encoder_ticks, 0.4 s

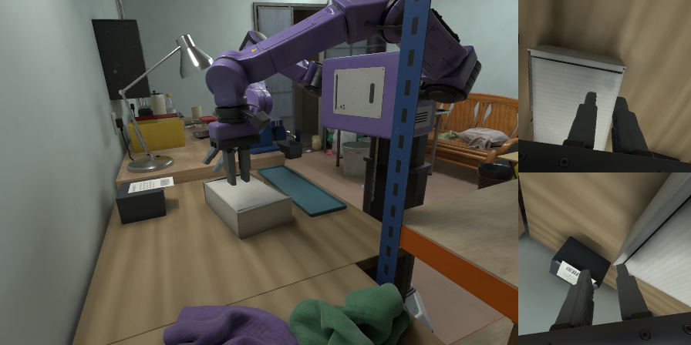R joints 121 14 49 99 -90 -69 76, 608 -76 111, 65 -15 -75, -39 78 -49, 30. L joints 123 5 32 63 -8 -81 -40, 620 120 133, 0 -1 -100, 100 -1 0, 22. Torso joints 728. Base. Camera 850 636 340, -45 -83 -33, -86 50 -6
3425,2209,2605,3172,1019,1265,2914,30,3446,2102,2409,2760,1961,1126,1592,22,728,0,0,2048

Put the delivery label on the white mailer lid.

3392,2193,2465,3190,564,1293,2835,30,3446,2104,2409,2761,1960,1125,1592,22,728,0,0,2048
